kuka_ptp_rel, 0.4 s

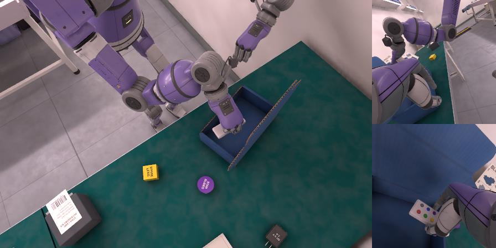R joints 63 -1 -28 100 -10 -106 38, 566 -58 124, -1 -1 -100, 96 -28 -1, 22, tips 15 21 124, 15 70 125, 7 45 63, -10 43 56. L joints 90 66 -75 105 125 -56 -69, 434 162 124, 0 -26 -97, -1 97 -26, 10, tips 15 -29 124, 15 -65 125, 7 -43 74, -10 -40 66. Torso joints 424. Base. Camera 709 -309 830, -33 21 -92, 73 68 -10

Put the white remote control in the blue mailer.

R: PTP_REL {A1 9.09, A2 1.30, A3 -13.69, A4 -11.83, A5 13.72, A6 9.54, A7 5.76}
R: GRIP(6.3)
L: GRIP(10.2)
